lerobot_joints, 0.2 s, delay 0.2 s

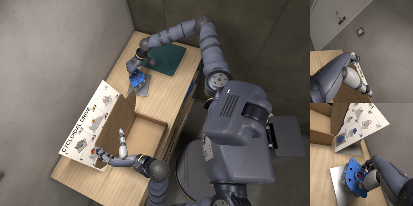R joints 85 87 -105 94 114 -38 -41, 484 -469 121, 2 2 -100, 85 52 3, 19, tips 15 24 124, 15 70 125, 7 45 62, -10 43 56, -22 42 51. L joints 46 11 -35 140 8 -96 132, 491 7 448, 54 -84 -5, -80 -53 27, 96, tips 15 12 123, 21 -106 124, 4 -106 125, -13 -107 122, -28 -104 102. Torso joints 743. Base. Camera 232 179 1198, 11 -39 -91, -99 -3 -11
{"right_j1.pos": 85.3, "right_j2.pos": 87.2, "right_j3.pos": -104.5, "right_j4.pos": 93.6, "right_j5.pos": 114.3, "right_j6.pos": -37.8, "right_j7.pos": -40.7, "right_grip.pos": 19, "right_thumb_x.pos": 15.0, "right_thumb_y.pos": 23.8, "right_thumb_z.pos": 124.2, "right_index_x.pos": 15.4, "right_index_y.pos": 69.7, "right_index_z.pos": 125.2, "right_middle_x.pos": 6.5, "right_middle_y.pos": 45.2, "right_middle_z.pos": 62.5, "right_ring_x.pos": -10.0, "right_ring_y.pos": 43.3, "right_ring_z.pos": 55.6, "right_little_x.pos": -21.9, "right_little_y.pos": 42.0, "right_little_z.pos": 50.5, "left_j1.pos": 46.3, "left_j2.pos": 11.4, "left_j3.pos": -34.9, "left_j4.pos": 139.7, "left_j5.pos": 8.0, "left_j6.pos": -95.9, "left_j7.pos": 132.4, "left_grip.pos": 100, "left_thumb_x.pos": 15.1, "left_thumb_y.pos": 12.0, "left_thumb_z.pos": 123.1, "left_index_x.pos": 21.1, "left_index_y.pos": -105.7, "left_index_z.pos": 124.2, "left_middle_x.pos": 4.0, "left_middle_y.pos": -106.2, "left_middle_z.pos": 125.3, "left_ring_x.pos": -12.6, "left_ring_y.pos": -106.9, "left_ring_z.pos": 121.5, "left_little_x.pos": -28.2, "left_little_y.pos": -104.4, "left_little_z.pos": 102.2, "t1.pos": 743.1, "forward.pos": 0.0, "left.pos": 0.0, "turn_left.pos": 0.0}

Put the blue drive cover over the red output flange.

{"right_j1.pos": 84.2, "right_j2.pos": 86.7, "right_j3.pos": -105.0, "right_j4.pos": 93.1, "right_j5.pos": 115.2, "right_j6.pos": -36.3, "right_j7.pos": -41.8, "right_grip.pos": 3, "right_thumb_x.pos": 16.7, "right_thumb_y.pos": 43.7, "right_thumb_z.pos": 118.2, "right_index_x.pos": 18.0, "right_index_y.pos": 49.7, "right_index_z.pos": 119.6, "right_middle_x.pos": 6.6, "right_middle_y.pos": 44.8, "right_middle_z.pos": 62.7, "right_ring_x.pos": -10.3, "right_ring_y.pos": 42.8, "right_ring_z.pos": 55.8, "right_little_x.pos": -21.5, "right_little_y.pos": 42.0, "right_little_z.pos": 50.5, "left_j1.pos": 46.3, "left_j2.pos": 11.4, "left_j3.pos": -34.9, "left_j4.pos": 139.7, "left_j5.pos": 8.0, "left_j6.pos": -95.9, "left_j7.pos": 132.4, "left_grip.pos": 100, "left_thumb_x.pos": 15.0, "left_thumb_y.pos": 12.0, "left_thumb_z.pos": 123.1, "left_index_x.pos": 21.1, "left_index_y.pos": -105.6, "left_index_z.pos": 124.2, "left_middle_x.pos": 3.9, "left_middle_y.pos": -106.2, "left_middle_z.pos": 125.3, "left_ring_x.pos": -12.6, "left_ring_y.pos": -106.9, "left_ring_z.pos": 121.5, "left_little_x.pos": -28.2, "left_little_y.pos": -104.3, "left_little_z.pos": 102.2, "t1.pos": 743.1, "forward.pos": 0.0, "left.pos": 0.0, "turn_left.pos": 0.0}
